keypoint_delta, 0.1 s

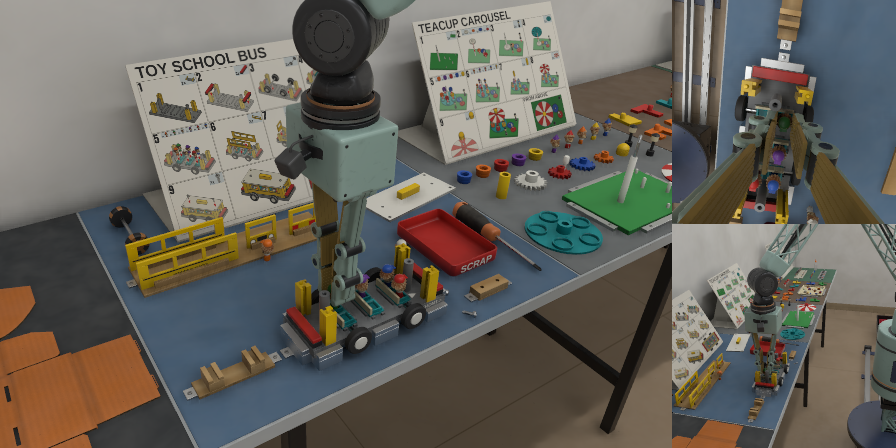R 9 502 641, 0 100 0, -55 0 83, 19. Base. Camera 579, 1 54 84, 100 -2 0

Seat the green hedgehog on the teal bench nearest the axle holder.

R500500500509500487492500512 B500500500
